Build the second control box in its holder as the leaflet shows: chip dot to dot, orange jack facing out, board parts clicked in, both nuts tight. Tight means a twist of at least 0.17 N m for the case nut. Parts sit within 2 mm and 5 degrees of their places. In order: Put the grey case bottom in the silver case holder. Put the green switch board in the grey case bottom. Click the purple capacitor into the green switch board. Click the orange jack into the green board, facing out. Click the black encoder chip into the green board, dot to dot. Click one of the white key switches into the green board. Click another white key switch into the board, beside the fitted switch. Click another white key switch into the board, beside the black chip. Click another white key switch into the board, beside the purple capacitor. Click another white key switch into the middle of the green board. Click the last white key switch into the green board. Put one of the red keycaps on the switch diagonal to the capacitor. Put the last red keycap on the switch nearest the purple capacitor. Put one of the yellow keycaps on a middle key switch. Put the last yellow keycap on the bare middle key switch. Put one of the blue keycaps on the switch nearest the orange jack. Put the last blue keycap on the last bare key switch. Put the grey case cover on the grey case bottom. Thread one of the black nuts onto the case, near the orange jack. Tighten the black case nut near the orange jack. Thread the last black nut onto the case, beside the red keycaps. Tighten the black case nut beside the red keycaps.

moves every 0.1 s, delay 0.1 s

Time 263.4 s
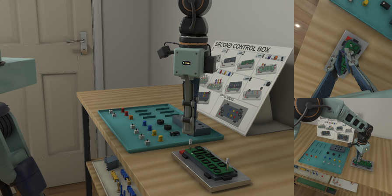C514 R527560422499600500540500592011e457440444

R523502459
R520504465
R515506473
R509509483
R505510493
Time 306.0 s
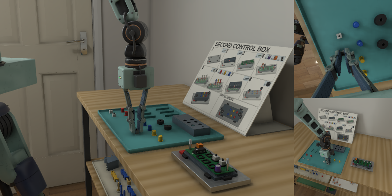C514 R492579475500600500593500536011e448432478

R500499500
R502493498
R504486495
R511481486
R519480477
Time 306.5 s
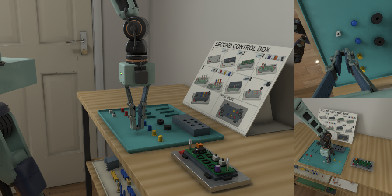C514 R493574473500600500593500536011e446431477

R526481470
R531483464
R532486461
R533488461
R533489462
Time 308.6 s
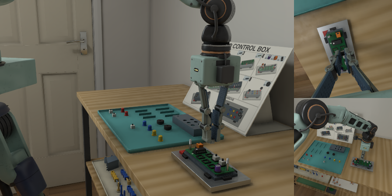C514 R538566423500600500593500537011e466454449

R500512500
R499509500
R500506500
R500505500
R500504500
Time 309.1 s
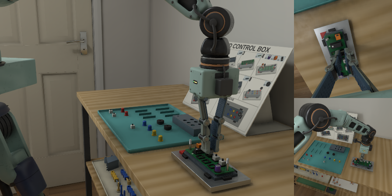C514 R538572423500600500593500537011e467457448

R500504500
R500505500
R500506500
R500508500
R500509500
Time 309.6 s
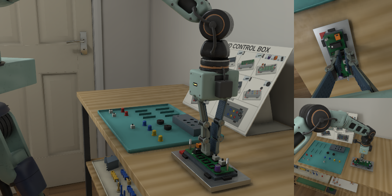C514 R538573423500600500593500537011e467458448

R500510500
hold
hold
R500505500
R500501500500500500510
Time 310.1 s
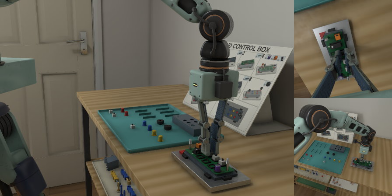C514 R538573423500600500593500537011e468458448

R500500500500500500507
hold
hold
R500498500
R500492500
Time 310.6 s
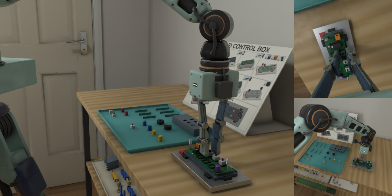C514 R538573423500600500593500537018e467458448

R498485502500500500512
R492480511
R485480521
R477484532
R471490539
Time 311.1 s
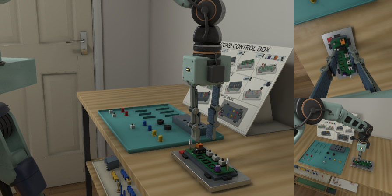C514 R533565429501600500593500537030e463449452

R469494542
R468497543
R468499542
R468500542
R469502542
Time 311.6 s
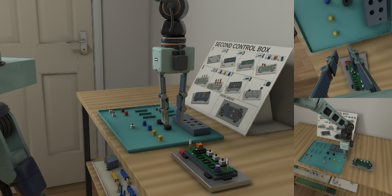C514 R516562451501600499593499537030e452434465

R468503543501500501500
R468505543
R469506542
R471507539
R474509535500500501500
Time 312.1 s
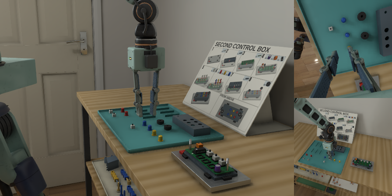C514 R498565474501600500593500537030e443427476

R478511530
R483512522
R490512513
R496511506
R499507502
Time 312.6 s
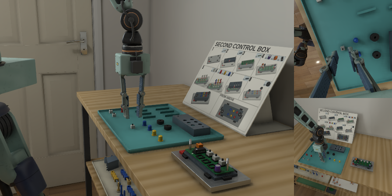C514 R488571486500600500593500537030e439427483

hold
hold
R500506500
R500513500
R500514500
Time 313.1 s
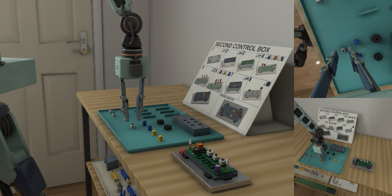C514 R488574486500600500593500537030e441428484

R500511500
R500508500
R500505500
R500502500
hold
